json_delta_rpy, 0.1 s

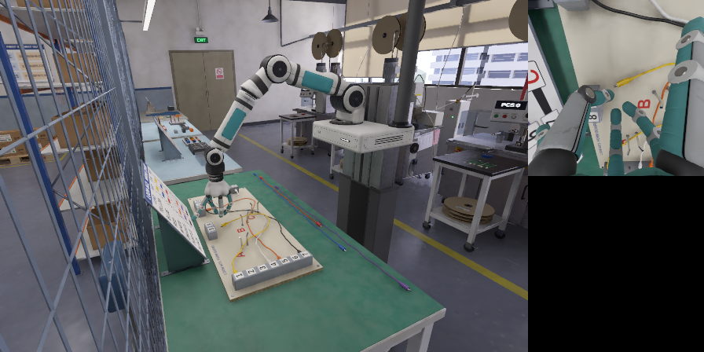R 657 -50 889, 0 0 -100, -56 83 0, 21, tips 0 -18 147, 112 -36 130, 11 15 146, -11 15 147, -113 -37 129. Base. Camera 883 987 1443, -36 -86 -36, -92 40 -4

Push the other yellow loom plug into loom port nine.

{"arm": {"position": {"x": -4.2, "y": -1.5, "z": -7.0}, "rotation": {"roll": 0.0, "pitch": 0.0, "yaw": -3.0}}}
